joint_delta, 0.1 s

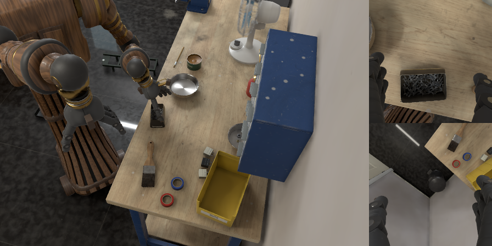R joints 110 -21 3 8 -112 -68, 679 11 521, 0 0 -100, 0 100 0, 126, tips 0 -75 145, 23 74 147, 0 74 147, -23 74 147. L joints -15 23 138 1 -108 155, 378 362 111, 27 33 -91, 82 -56 4, 126, tips 0 76 145, 23 -74 147, 0 -74 147, -23 -74 147. Torso joints 877. Camera 1220 -35 1253, -50 31 -81, 50 86 1

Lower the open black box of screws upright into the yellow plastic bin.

R491500517497492501500 L485497512488480549500t500500500i500500500m500500500r500500500
